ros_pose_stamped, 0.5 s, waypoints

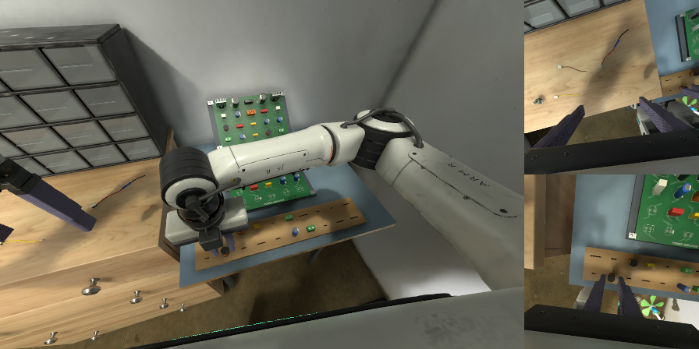R 300 60 902, 0 0 -100, 13 -99 0, 28. L 330 350 1036, 0 0 -100, 0 -100 0, 128. Base. Head -8 49. Camera 147 -11 1328, 65 -9 -75, -14 -99 0
right_pose: {position: {x: 0.3003, y: 0.0604, z: 0.9018}, orientation: {x: 0.998, y: 0.064, z: 0.002, w: 0.001}}
right_gripper: {position: 0.0278}
left_pose: {position: {x: 0.3300, y: 0.3501, z: 1.0364}, orientation: {x: -1.000, y: 0.001, z: -0.001, w: 0.001}}
left_gripper: {position: 0.1280}
base: {forward: 0.0000, left: 0.0000, turn_left: 0.000}
head: {pan: -0.140, tilt: 0.854}

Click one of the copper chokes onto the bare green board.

right_pose: {position: {x: 0.3010, y: 0.0610, z: 0.8822}, orientation: {x: 0.998, y: 0.064, z: 0.000, w: 0.001}}
